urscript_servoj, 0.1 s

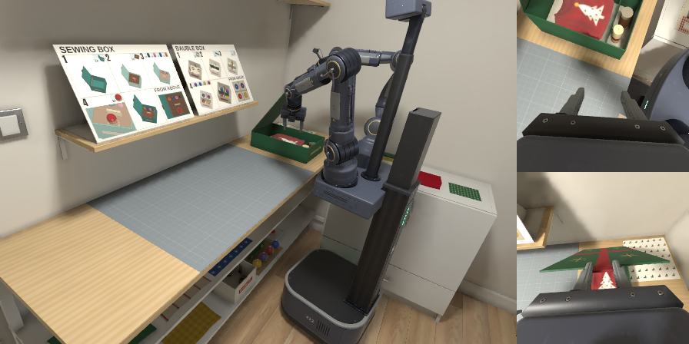R joints -8 1 11 97 -33 44 19, 522 -185 422, 71 10 -69, 13 -99 0, 36. L joints -24 3 -9 121 3 47 -56, 363 100 244, 15 -41 -90, -92 -39 2, 68. Torso joints 556. Base. Camera -371 1301 684, 54 -71 -45, -76 -64 9
servoj([-0.1440, 0.0247, 0.1884, 1.6883, -0.5697, 0.7694, 0.3275]) # right
rq_move(172) # right
servoj([-0.4165, 0.0509, -0.1613, 2.1086, 0.0532, 0.8146, -0.9764]) # left
rq_move(97) # left
set_torso([0.556])
set_base([0.000, 0.000, 0.0000])

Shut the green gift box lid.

servoj([-0.1430, -0.0046, 0.1875, 1.7333, -0.5576, 0.7854, 0.3261]) # right
rq_move(253) # right
